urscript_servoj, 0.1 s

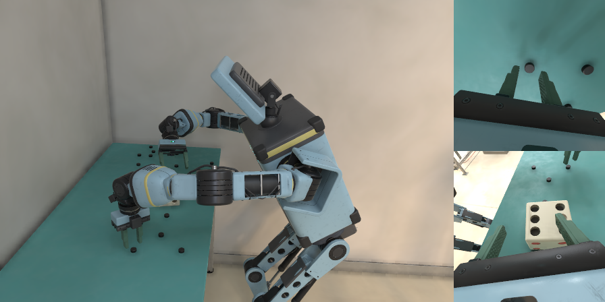R joints 105 59 -73 108 -50 62 -65, 465 -146 139, -11 82 -57, 98 19 8, 89. L joints 134 28 -119 76 -71 73 -19, 607 215 40, -1 0 -100, -87 -50 1, 36. Torso joints 382. Base. Camera 477 1219 786, -15 -91 -39, -99 14 5
servoj([1.8295, 1.0328, -1.2807, 1.8919, -0.8737, 1.0867, -1.1260]) # right
rq_move(49) # right
servoj([2.3382, 0.4964, -2.0803, 1.3220, -1.2316, 1.2819, -0.3335]) # left
rq_move(171) # left
set_torso([0.382])
set_base([0.000, 0.000, 0.0000])

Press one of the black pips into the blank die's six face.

servoj([1.9084, 1.0057, -1.3194, 1.9770, -0.9937, 1.1403, -1.0372]) # right
rq_move(142) # right
set_base([0.000, 0.000, -0.0001])
